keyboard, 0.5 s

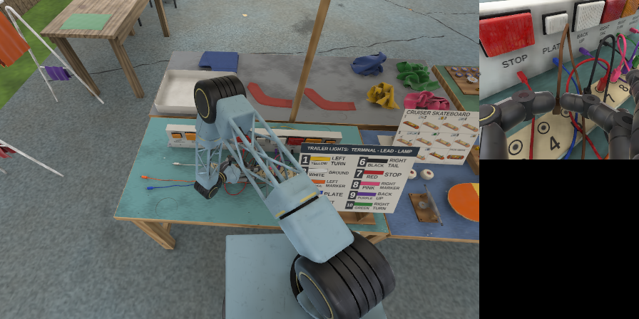R 27 986 634, 61 37 70, 75 1 -66, 4, tips 0 -17 158, 30 95 177, 0 11 161, -30 94 176. Base. Head -2 57. Camera 1911, 0 83 55, 100 0 0

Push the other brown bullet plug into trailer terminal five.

> d24 f1 s9 x4
